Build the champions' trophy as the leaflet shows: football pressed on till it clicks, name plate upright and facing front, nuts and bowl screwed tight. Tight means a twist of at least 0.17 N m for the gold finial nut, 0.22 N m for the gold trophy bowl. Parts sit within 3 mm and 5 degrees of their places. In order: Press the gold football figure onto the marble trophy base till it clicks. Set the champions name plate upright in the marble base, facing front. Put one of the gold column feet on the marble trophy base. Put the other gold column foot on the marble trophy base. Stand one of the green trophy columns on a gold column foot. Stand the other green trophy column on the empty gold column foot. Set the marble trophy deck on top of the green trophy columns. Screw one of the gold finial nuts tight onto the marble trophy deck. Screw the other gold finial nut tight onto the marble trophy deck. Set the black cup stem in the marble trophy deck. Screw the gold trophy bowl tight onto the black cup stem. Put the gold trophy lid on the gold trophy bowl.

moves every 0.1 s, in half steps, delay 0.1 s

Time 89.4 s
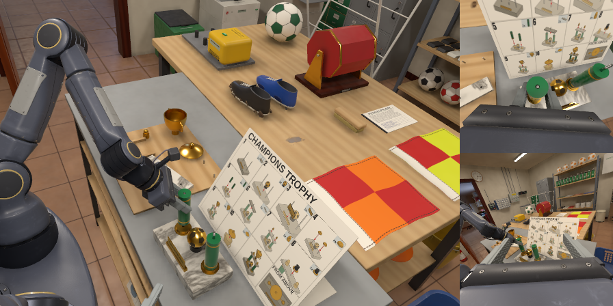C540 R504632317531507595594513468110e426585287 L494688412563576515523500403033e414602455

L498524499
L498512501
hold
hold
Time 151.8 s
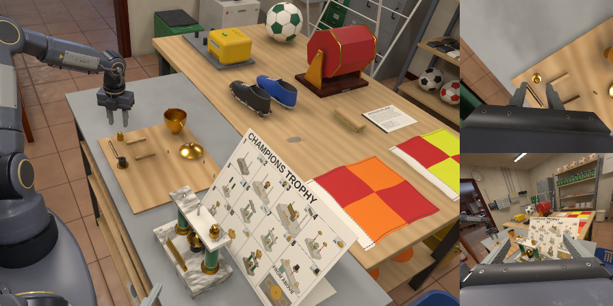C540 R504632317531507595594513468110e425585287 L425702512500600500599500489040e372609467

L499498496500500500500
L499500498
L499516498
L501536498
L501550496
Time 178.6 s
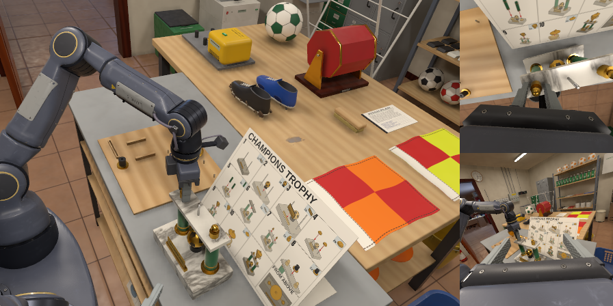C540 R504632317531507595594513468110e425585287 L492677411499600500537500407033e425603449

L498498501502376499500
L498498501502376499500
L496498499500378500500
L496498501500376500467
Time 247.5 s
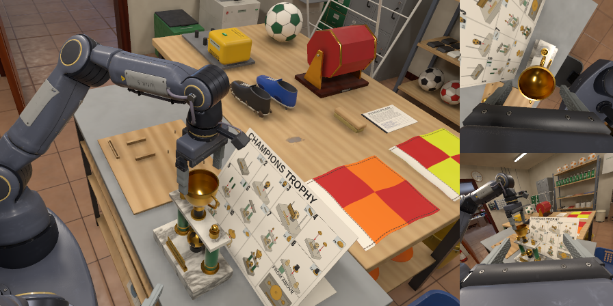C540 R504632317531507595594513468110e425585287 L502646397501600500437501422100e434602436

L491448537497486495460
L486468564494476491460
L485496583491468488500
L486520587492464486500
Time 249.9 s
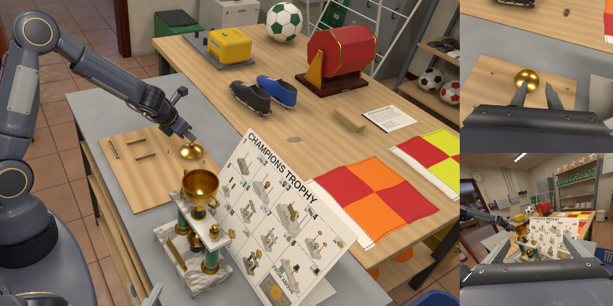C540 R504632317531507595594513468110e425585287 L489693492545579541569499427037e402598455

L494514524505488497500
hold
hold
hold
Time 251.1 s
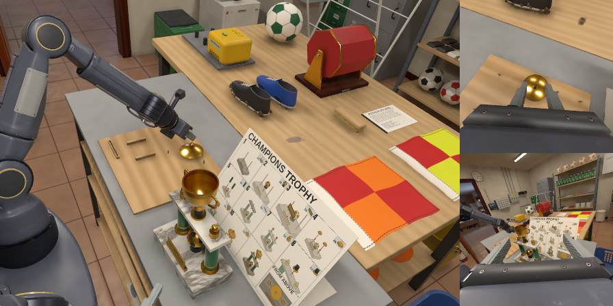C540 R504632317531507595594513468110e425585287 L488697499543576549575500434037e406600456

L503516503
L509532510
L512544513
L510548516
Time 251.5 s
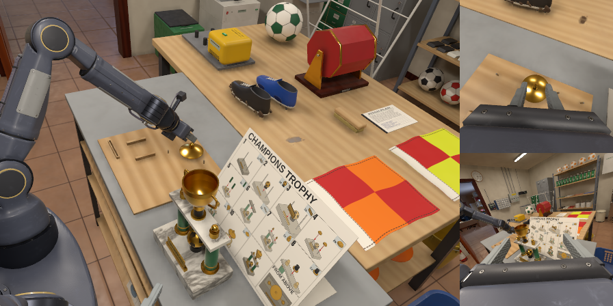C540 R504632317531507595594513468110e425585287 L489700500543576549575500434037e408602458

L510542514
L507534511500500500462
L503518505
L501508502
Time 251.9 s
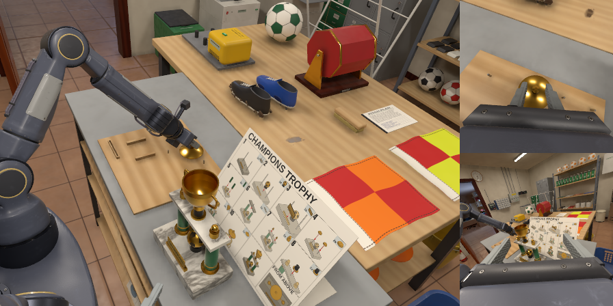C540 R504632317531507595594513468110e425585287 L492710503543576548575500434037e414609462

hold
hold
hold
hold
hold
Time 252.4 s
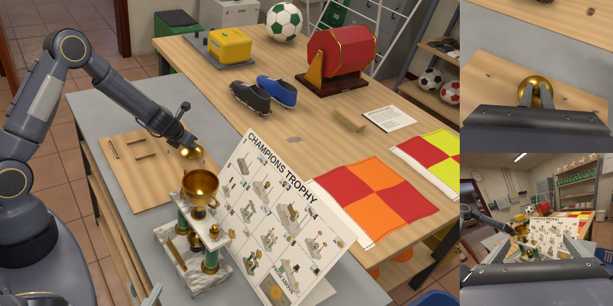C540 R504632317531507595594513468110e425585287 L492711503543576548575500434015e414609462

L499478498
L500456492
L502438470501506498500
L505432447500510500500
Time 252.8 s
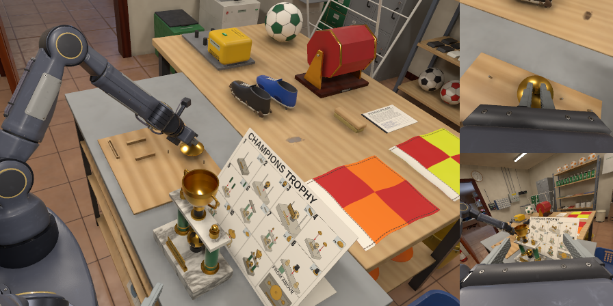C540 R504632317531507595594513468110e425585287 L492705502543576548575499434015e413607461

L508426428500514500500
L509424417500516500500
L509424409500518500500
L509424411500516500500
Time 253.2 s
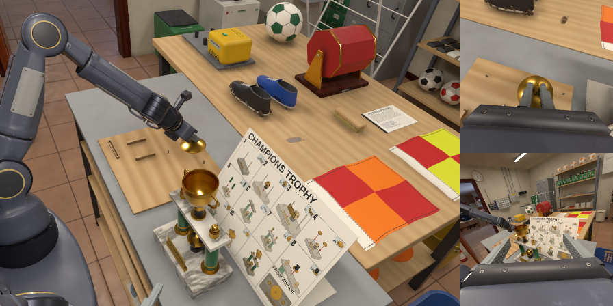C540 R504632317531507595594513468110e425585287 L494690487548576544568499427015e406598453

L511422408500516500500
L509424411500518500500
L509422411498518501500
L509422411498518501500
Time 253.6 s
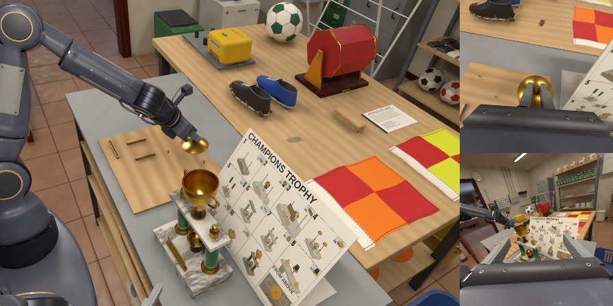C540 R504632317531507595594513468110e425585287 L496674468553576538558500419015e398591446

L509422409500518500500
L509422409500518500500
L509424411500516500500
L511422410499516498500
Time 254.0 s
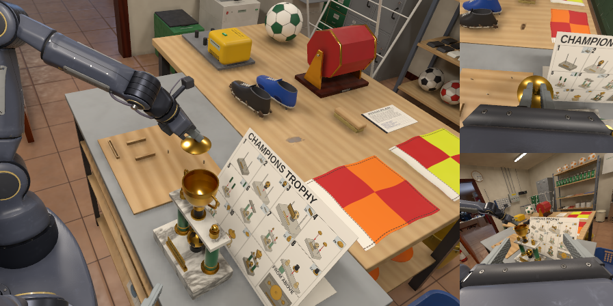C540 R504632317531507595594513468110e425585287 L498659449557576530548499412015e392587440

L511424408499516498500
L510424413500518500500
L508424413500518500500
L509426411498518501500
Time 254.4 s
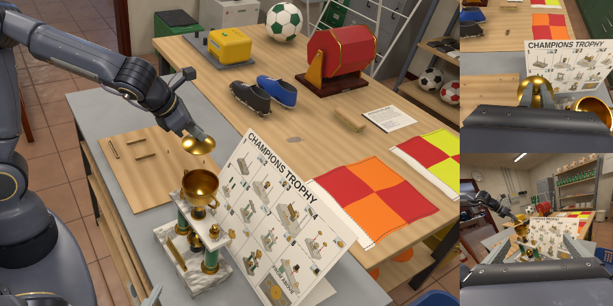C540 R504632317531507595594513468110e425585287 L501643430561576523536500407015e390586437

L509436402498518501500
L510454396500518500500
L510488396500518500500
L509518402500516500500
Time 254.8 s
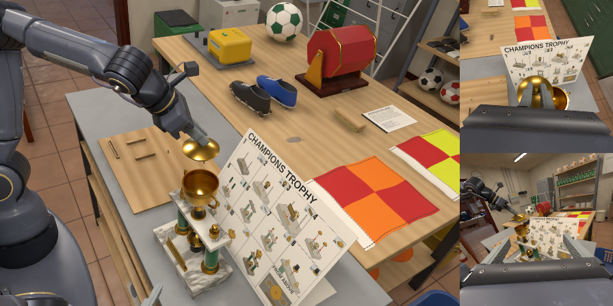C540 R504632317531507595594513468110e425585287 L503631410563576515524499403015e394585435

L505538434499510498500
L501538465499506498500
L497524490
hold
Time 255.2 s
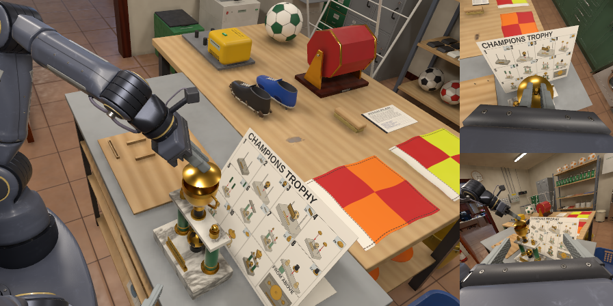C540 R504632317531507595594513468110e425585287 L504638397564576511518499402015e401586434

hold
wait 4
L499498502
hold
hold
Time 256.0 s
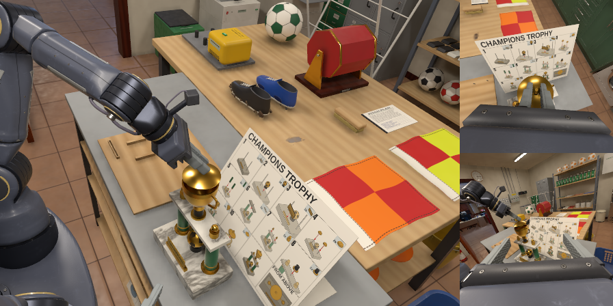C540 R504632317531507595594513468110e425585287 L504639397564576511517499402015e401586434

hold
L496508501
L496514501
L496516501
L496516501e506504507
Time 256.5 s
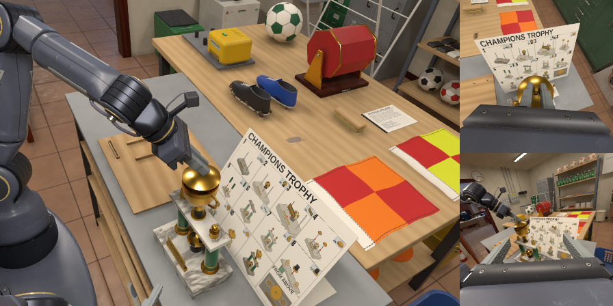C540 R504632317531507595594513468110e425585287 L504640398564576511517499402015e401586434

L496516501
L498512501
L498506501
hold
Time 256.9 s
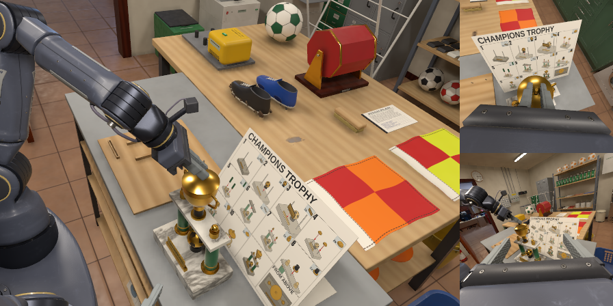C540 R504632317531507595594513468110e425585287 L504643398564576511518499402015e402586435

hold
L498502501500500500517
L498500501
hold
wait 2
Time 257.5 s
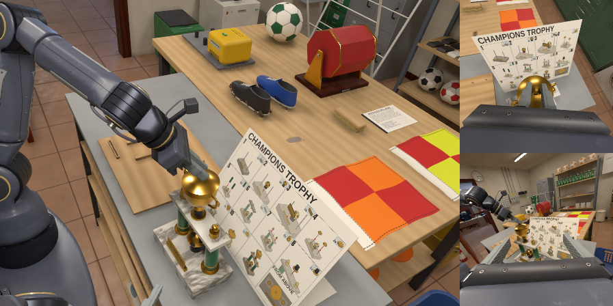C540 R504632317531507595594513468110e425585287 L504644398564576511518499402026e402587435

hold
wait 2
L489480499
L479462497
L459442494
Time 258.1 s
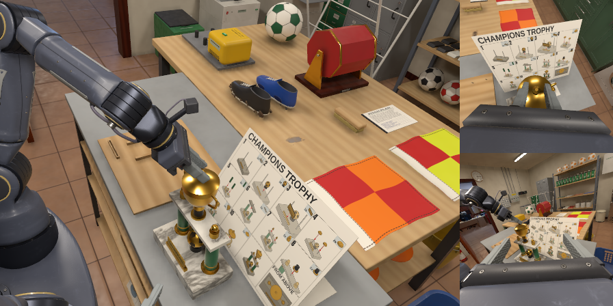C540 R504632317531507595594513468110e425585287 L503643398564576511517499402032e402586435

L442434493
L422446488
L412466486
L422484488
